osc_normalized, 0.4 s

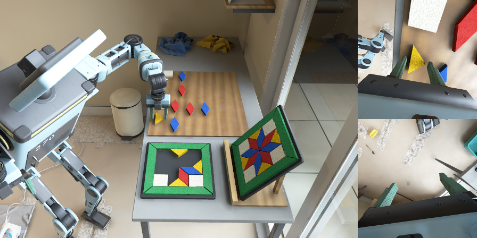R 332 -317 251, 0 0 -100, 20 98 0, 110. L 344 417 32, 0 0 -100, 87 49 0, 54. Base. Camera 977 -474 988, -38 64 -67, 86 51 0

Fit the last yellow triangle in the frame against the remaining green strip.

[0.000, 0.000, 0.000, 0.000, 0.000, 0.000, -1.00, 0.003, 0.001, -0.001, 0.007, -0.010, 0.000, 0.13, 0.000, 0.000, 0.000]
